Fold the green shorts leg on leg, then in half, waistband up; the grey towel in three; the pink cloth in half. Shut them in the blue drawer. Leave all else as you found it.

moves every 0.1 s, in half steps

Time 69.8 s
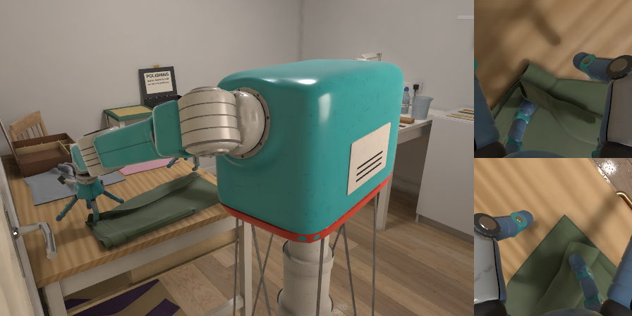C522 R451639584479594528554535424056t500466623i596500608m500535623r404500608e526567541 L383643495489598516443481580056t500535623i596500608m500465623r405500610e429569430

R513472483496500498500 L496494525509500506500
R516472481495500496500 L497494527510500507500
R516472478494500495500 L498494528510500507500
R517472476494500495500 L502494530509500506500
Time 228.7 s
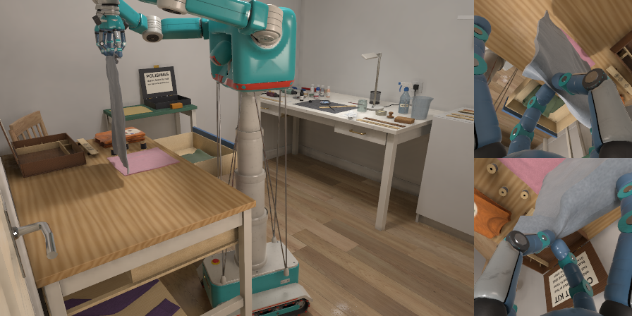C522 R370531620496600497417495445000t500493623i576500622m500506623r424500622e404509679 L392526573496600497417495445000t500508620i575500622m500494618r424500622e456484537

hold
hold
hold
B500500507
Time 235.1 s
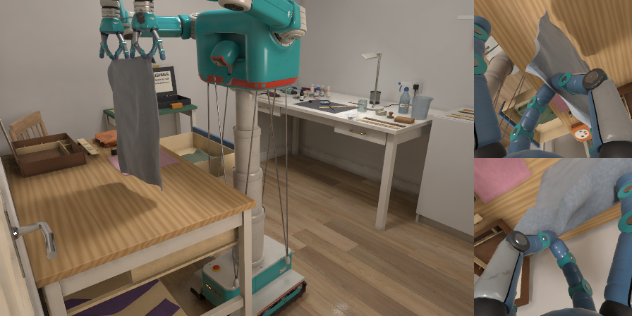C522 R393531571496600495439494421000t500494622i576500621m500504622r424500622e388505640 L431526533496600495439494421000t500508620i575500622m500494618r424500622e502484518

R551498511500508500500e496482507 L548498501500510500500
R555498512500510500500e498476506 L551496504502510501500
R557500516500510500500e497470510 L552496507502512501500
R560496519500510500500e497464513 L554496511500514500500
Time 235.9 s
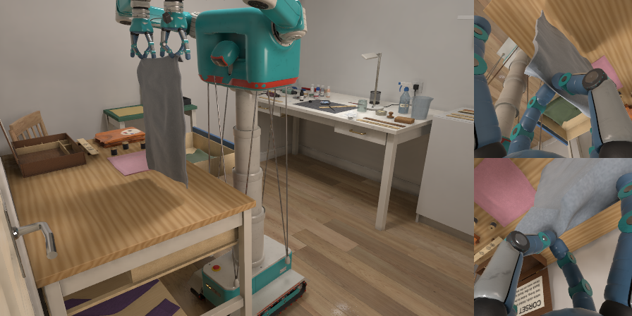C522 R416531578495600496428493431000t500494622i576500621m500504622r424500622e388491644 L452527537494600496426493433000t500508620i575500622m500494618r424500622e519483508

R556500536500508500500e499494504 L546498533
R553500536e500494503 L546500533
R552500538 L546498533
R552500538 L546498533
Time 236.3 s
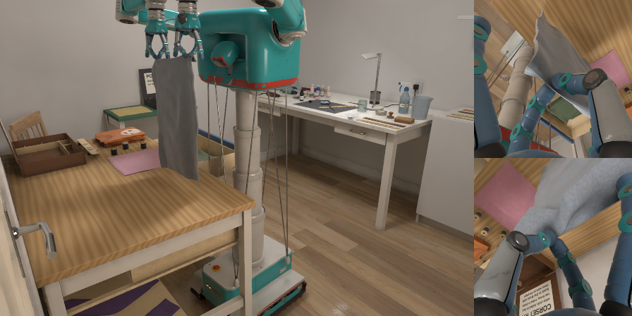C522 R429532586494600496425493434000t500494622i576500621m500504622r424500622e388490645 L462527545494600496426493433000t500508620i575500622m500494618r424500622e524482506

R550500536 L546500533
R550502536 L546502533
R549502535 L544500531
R546502533 L541500529
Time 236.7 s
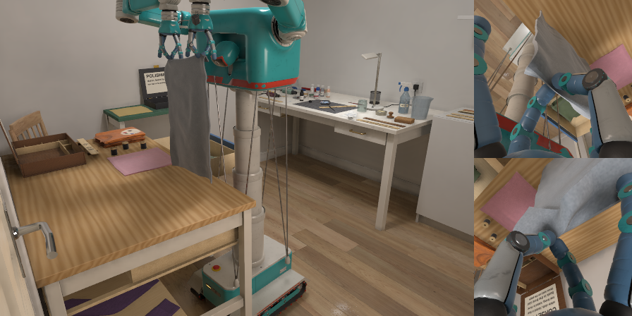C522 R439533594494600496425493434000t500494622i576500621m500504622r424500622e389489644 L472528551494600496426493433000t500508620i575500622m500494618r424500622e528481505

R544502531 L538502529
R540502530 L535502527
R537502528 L534500525
R532500524 L531500523
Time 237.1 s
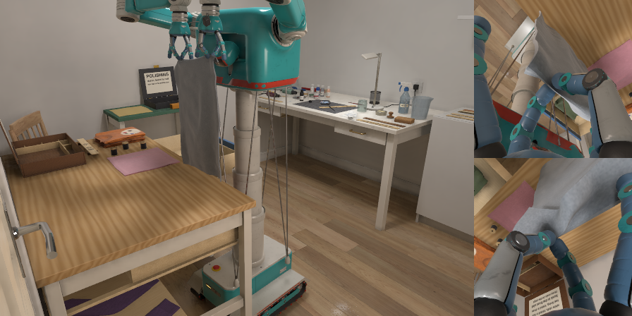C522 R447534599494600496425493434000t500494622i576500621m500504622r424500622e390488642 L478529556494600496426493433000t500508620i575500622m500494618r424500622e530480505

R529500521 L527500520
R524500518 L523500516
R520500514 L518498512
R514498509 L514498509
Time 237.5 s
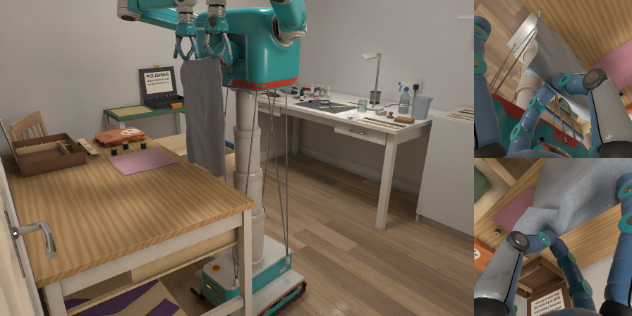C522 R452535603494600496425493434000t500494622i576500621m500504622r424500622e392487640 L483530560494600496426493434000t500508620i575500622m500494618r424500622e531479505

R509498508 L508498506
hold
hold
L502496501
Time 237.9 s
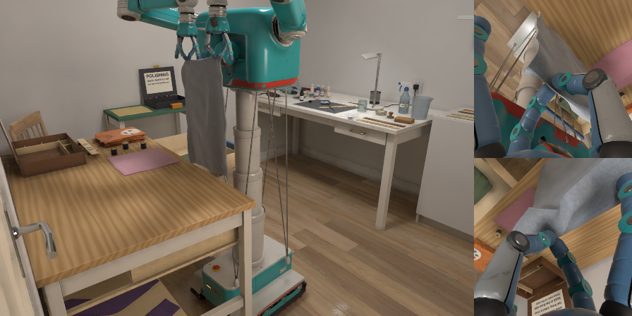C522 R453535603494600496425493434000t500494622i576500621m500504622r424500622e392487639 L484530560494600496426493433000t500508620i575500622m500494618r424500622e531479505

hold
hold
hold
hold
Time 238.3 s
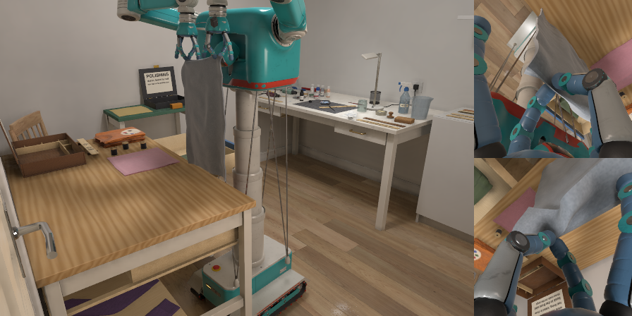C522 R453535603494600496425493434000t500494622i576500621m500504622r424500622e392487639 L484530560494600496426493434000t500508620i575500622m500494618r424500622e531479505

hold
hold
hold
hold
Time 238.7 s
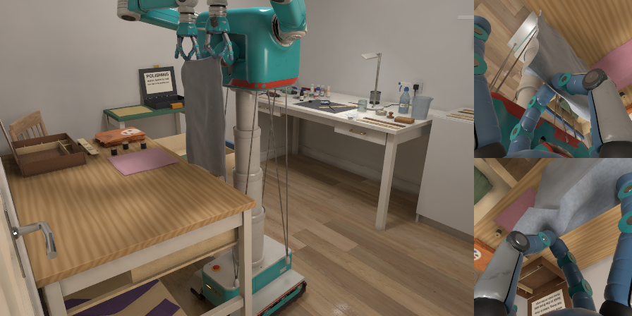C522 R453535603494600496425493434000t500494622i576500621m500504622r424500622e392487639 L484530560494600496426493434000t500508620i575500622m500494618r424500622e531479505

R498508499 L498508499
R494518495 L495518496
R488522493 L488520493
R483518489 L483516489
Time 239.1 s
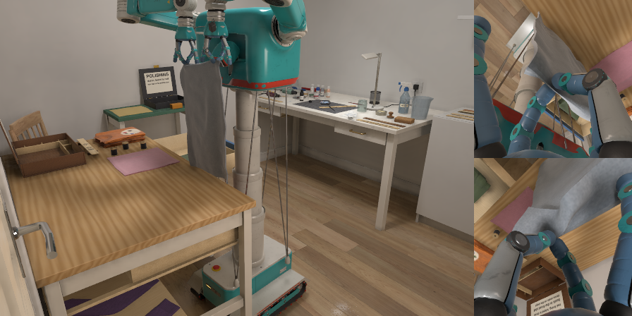C522 R451539602494600496425493434000t500494622i576500621m500504622r424500622e391489639 L482534559494600496426493434000t500508620i575500622m500494618r424500622e530481505

R477514484 L477514484
R473512480 L473514480
R468512479499500502500 L469514477499500502500
R467514478497500503500 L468514479497500503500
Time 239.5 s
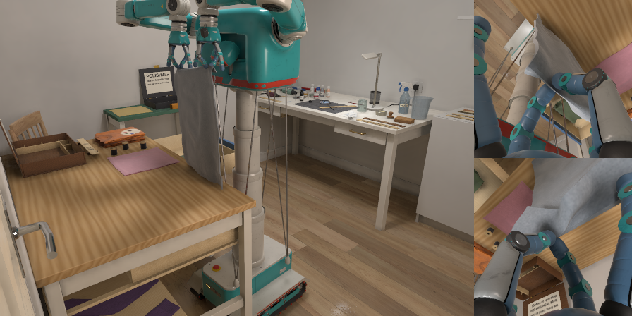C522 R445543598494600496426493434000t500494622i576500621m500504622r424500622e389493642 L476538555494600496426493433000t500508620i575500622m500494618r424500622e529485504

R468514479497500503500 L468514479497500503500
R469514477497500503500 L468514479499502504500e492510501
R469518477497500503500t500520484m500473475 L469516477498500506500e496508499
R471520479497500503500 L471520479496500505500
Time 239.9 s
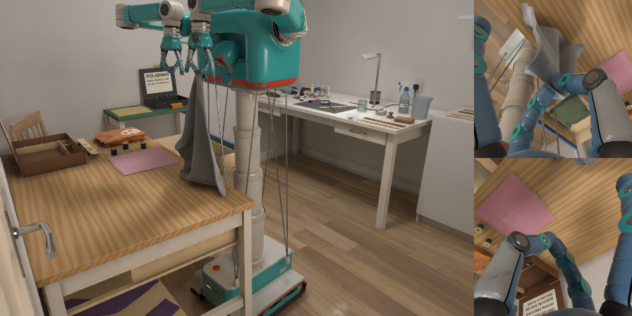C522 R438547593492600494426490434000t500495622i576500621m500501620r424500622e388496643 L469542550492599494426490434000t500508620i575500622m500494618r424500622e527487504

R474522481496500505500 L474522481497500503500
R473524483 L474524484497500503500
R476526482497500503500 L476526485498500506500
R477528484497500503500 L477528484
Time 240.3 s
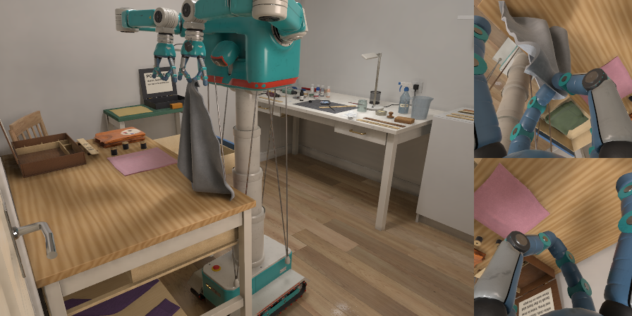C522 R431554588489599492426487434000t500495622i576500621m500501620r424500622e387499644 L462549545489599492426487434000t500508620i575500622m500494618r424500622e525491504

R480528486497500503500 L479528485497500503500
R482528488497500503500 L482528488497500503500
R483528489497500503500 L483526489497500503500
R485526490497500503500 L485526490497500503500
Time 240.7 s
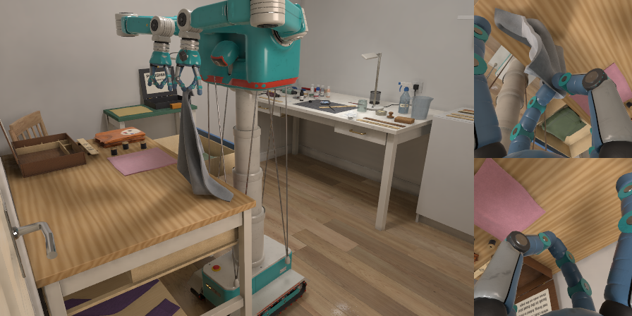C522 R427561585487599491426484434000t500495622i576500621m500501620r424500622e386503645 L458555542487599491426484434000t500508620i575500622m500494618r424500622e523496504

R488524490 L488524493
R491522492499500502500 L489522494499500504500
R495512496499500502500
L500500500
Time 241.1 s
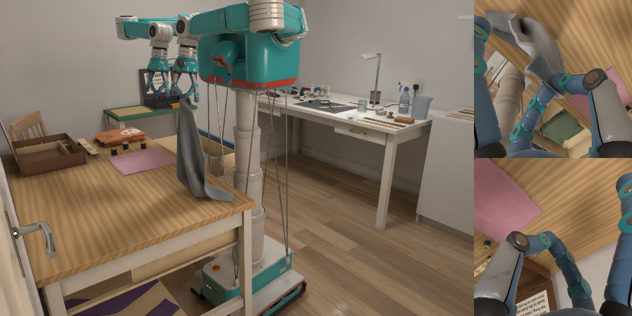C522 R425565583486599490426483434000t500495622i576500621m500501620r424500622e386506645 L456560540486598490427483434000t500508620i575500622m500494618r424500622e522499503

hold
hold
hold
hold
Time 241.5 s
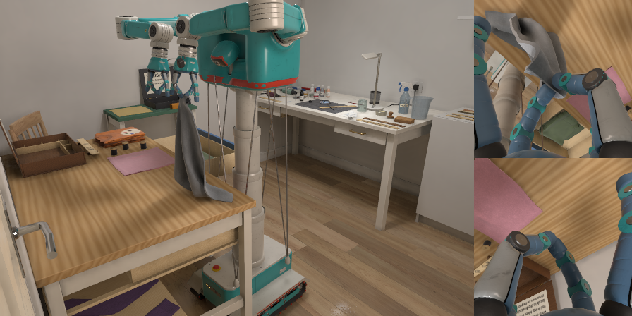C522 R425565583486599490426483434000t500495622i576500621m500501620r424500622e386506645 L456560540485598490427483434000t500508620i575500622m500494618r424500622e522499503

hold
hold
hold
hold
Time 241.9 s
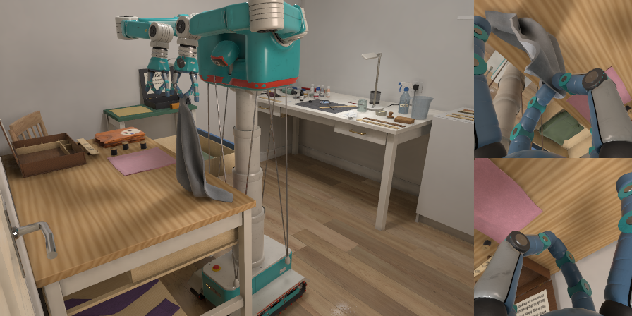C522 R425565583486599490427483434000t500495622i576500621m500501620r424500622e386506645 L456560540485598490427483434000t500508620i575500622m500494618r424500622e522499503

hold
hold
hold
hold
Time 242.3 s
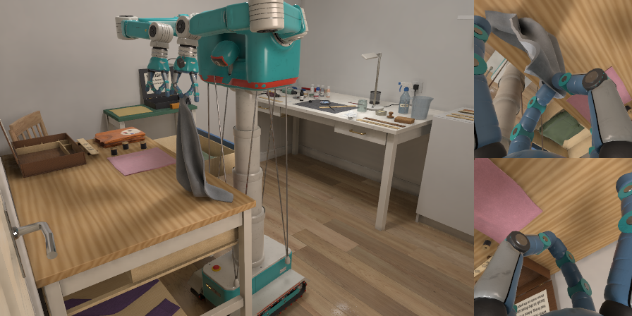C522 R425565583486599490426483434000t500495622i576500621m500501620r424500622e386506645 L456560540485598490427483434000t500508620i575500622m500494618r424500622e522499503

hold
hold
hold
hold
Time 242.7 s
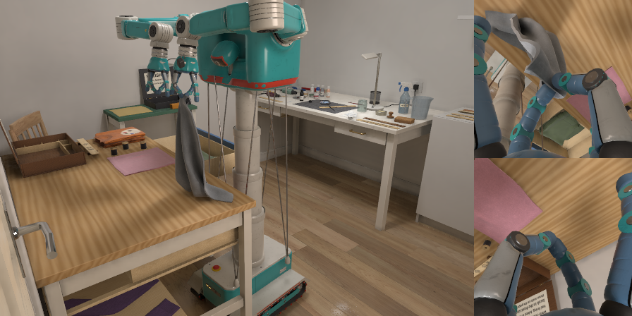C522 R425565583486599490426483434000t500495622i576500621m500501620r424500622e386506645 L456560540485598490427483434000t500508620i575500622m500494618r424500622e522499503

hold
hold
hold
hold
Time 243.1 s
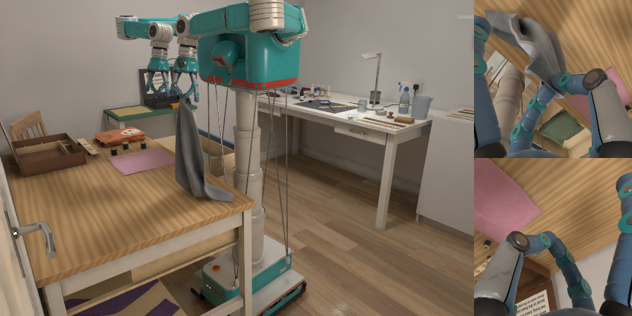C522 R425565583486599490426483434000t500495622i576500621m500501620r424500622e386506645 L456560540485598490427483434000t500508620i575500622m500494618r424500622e522499503

R500496503t500519485m500475477r499500499 L491508495499500502500
R499496504501500498500t500504494i508500496m500492491r492500496 L479518485497500503500
R499498507503500497500t500482501i514500492m500520502r485500491 L471526479496500505500
R498498509503500497500t500472501i516500490m500531503r485500490 L467530478495500506500
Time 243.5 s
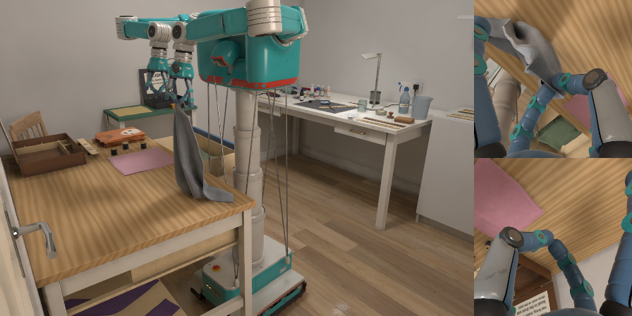C522 R425565584488599491426485434007t500487621i585500617m500507619r415500617e386506645 L451565536483598488427480435000t500508620i575500622m500494618r424500622e520502504

R500496510503500497500i514500491r487500490 L462534474494500508500
R500496510503500497500t500482501m500524502r491500493 L458536473494500511500
R501498511504500495500i505500496 L456538471494500511500
R503498513504500495500 L456540469492500509500
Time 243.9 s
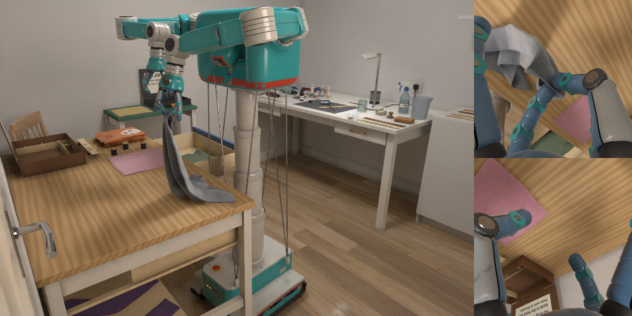C522 R425565586491599494426489434058t500464623i595500609m500535623r404500609e385507647 L441573530477596484429472436000t500508620i575500622m500494618r424500622e517508505

R501496514504500495500t500499500 L453538466492500509500e477524512
R501496514502500494500 L452540468494500511500e476526514
R503496515502500494500 L452538468493500512500e479528513
R504496517503500497500 L453538469493500512500e477528515
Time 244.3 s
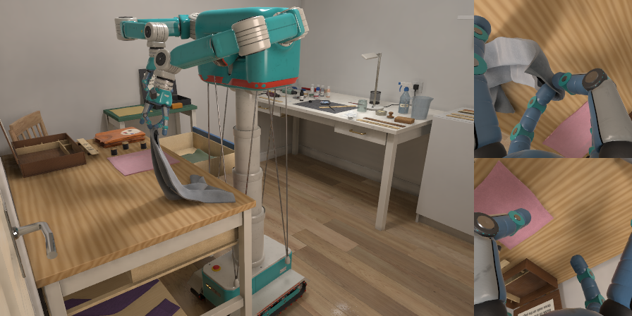C522 R425565589494600496426493434060t500463623i596500609m500537623r404500608e384507649 L430583522470593479431464437000t500508620i575500621m500494618r424500622e512513508

R506496518503500497500 L453536469491500514500e479532516
R507498519504500495500 L455536470490500512500e480532517
R507498519504500495500 L458534473491500511500
R507496519503500497500 L459530474494502511500
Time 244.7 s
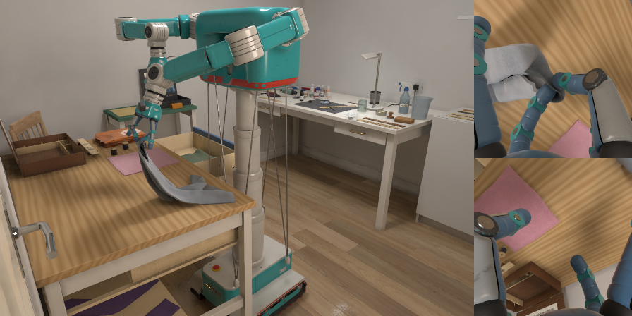C522 R426565593497600498425497434060t500463623i596500609m500537623r404500608e383507651 L420591515463589473434455440000t500508620i575500621m500494618r424500622e507520512

R509496518503500497500 L462528477494500511500
R509496518503500497500 L467524478492500509500
R507498516503500497500 L470520483494500508500
R507498514503500497500 L476516485496500507500
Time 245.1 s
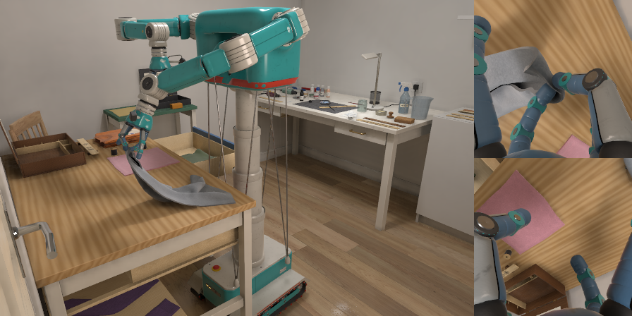C522 R427565596500600500425500433060t500463623i596500609m500537623r404500608e383508653 L413596511458586470437449442000t500508620i575500621m500495618r424500622e503525516

L486508491
hold
L502496501499500502500
hold
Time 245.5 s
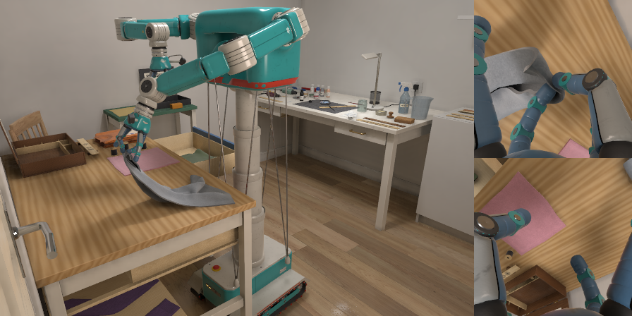C522 R428565597500600500425500433060t500463623i596500609m500537623r404500608e382508653 L412597510457585469438447442000t500508620i575500621m500495618r424500622e502527518

hold
hold
R502500501 L502500501
R503508503e500516500 L500506503e502518501
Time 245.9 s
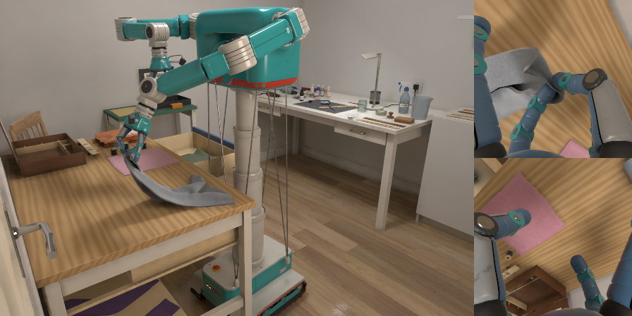C522 R428565597500600500425500433060t500463623i596500609m500537623r404500608e383508653 L412598510457585469438447442000t500508620i575500621m500495618r424500622e502527518

R503520503e499536502 L500520503e504538501
R502534501e499550502 L502534501e504552501
R500544500e499558502 L502542501e505558504
R502544501e500554500 L502542501e502556504
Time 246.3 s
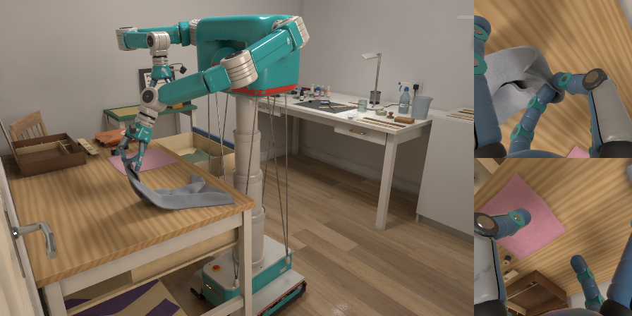C522 R428574597500600500425500433060t500463623i596500609m500537623r404500608e383518654 L412607510457585469437448442000t500508620i575500621m500495618r424500622e503537518

R503538503e500548500 L502538501e503550503
R502532501e500544500 L502532501e503544500
R502534501e500546500 L502534501e502544501
R502534501e500544500 L500534500e502544501
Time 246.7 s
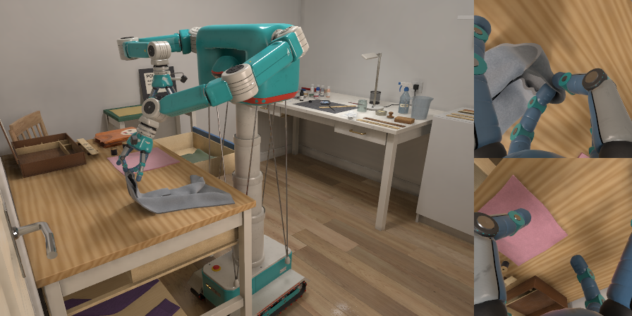C522 R428583597500600500425500433060t500463623i596500609m500537623r404500608e383528654 L412615510457585469437447442000t500508620i575500621m500495618r424500622e504547518

R502536501e500544500 L500534500e502546501
R502534501e500544500 L503532500e503544500
R502532501e500542500 L502532501e503542500
R502532501e500544500 L502532501e501542498
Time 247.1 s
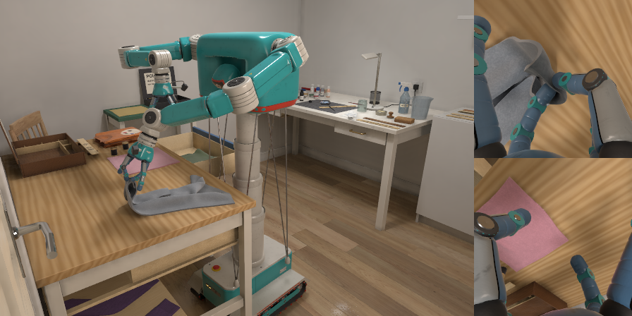C522 R428590597500600500425500433060t500463623i596500609m500537623r404500608e383537654 L412623510457585469437448442000t500508620i575500621m500495618r424500622e504557519

R500536503e500548500 L502536501e503548500
R502540501e500550500 L502538501e503550500
R502538501e500550500 L502538501e502550501
R502534501e500548500 L502534501e503548500
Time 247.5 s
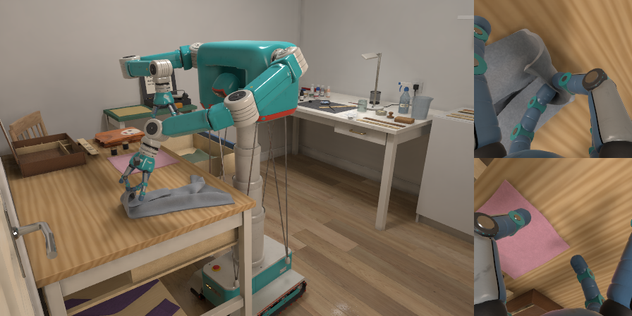C522 R428598597500600500425500433060t500463623i596500609m500537623r404500608e383548654 L412631510457585469437448442000t500508620i575500621m500495618r424500622e504567519

R502526501e498544499 L502526501e504546498
R503516503e498532499 L502514501e503534497
Re500516500 Le501516498
hold
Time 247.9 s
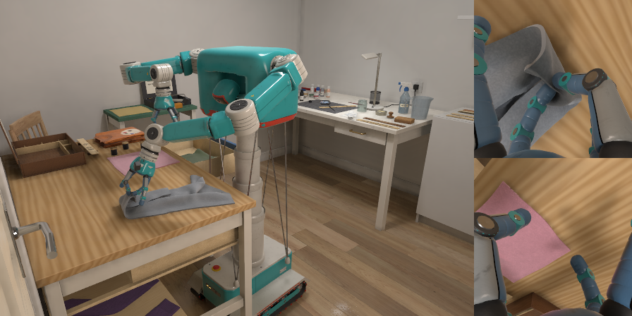C522 R428602597500600500425500433060t500463623i596500609m500537623r404500608e383554653 L412635510457585469437448442000t500508620i575500621m500495618r424500622e505574518

hold
hold
hold
L489502494497500503500
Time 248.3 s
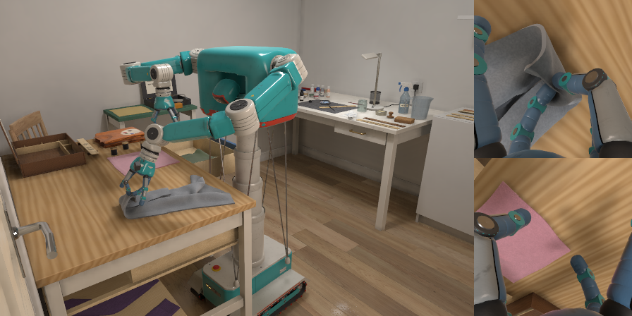C522 R428602597500600500425500433060t500463623i596500609m500537623r404500608e383554653 L412635510457585469437447442000t500508620i575500621m500495618r424500622e505574518

L479508485495500506500
L468514479494500508500
L464518475495500509500
L462518474494500511500
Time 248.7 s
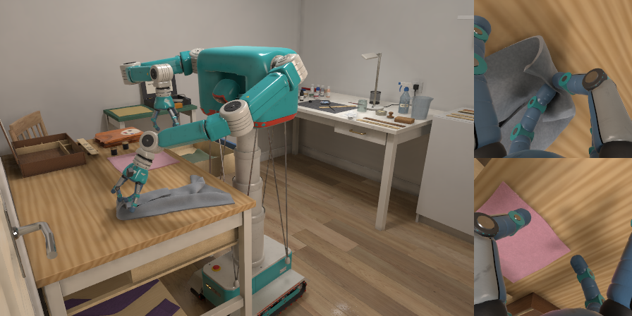C522 R428602597500600500425500433060t500463623i596500609m500537623r404500608e383554653 L404639504452581466441442444000t500508620i575500621m500495618r424500622e501576523

L464516475492500509500
L468514479492500509500t500482487
L473512483494498508500
L485506490
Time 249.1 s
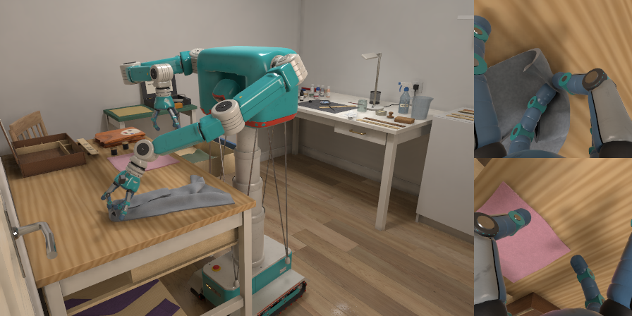C522 R428602597500600500425500433060t500463623i596500609m500537623r404500608e383554653 L398642500448577462444436447000t500508620i575500621m500495618r424500622e493577532

L497500497499500502500
hold
hold
hold
